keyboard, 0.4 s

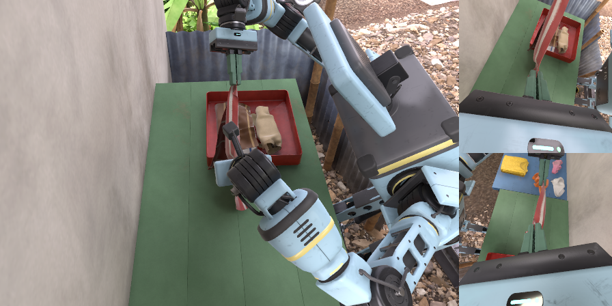R 14 563 767, 5 68 -73, -91 -27 -31, 2. L 15 642 555, -13 70 71, 98 0 18, 2. Base. Camera 974, 0 73 68, 100 0 0

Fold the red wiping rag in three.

R> a2 f3 w5 k5 e7 l4 x2 L> d2 r36 s2 k11 e3 j4 x1
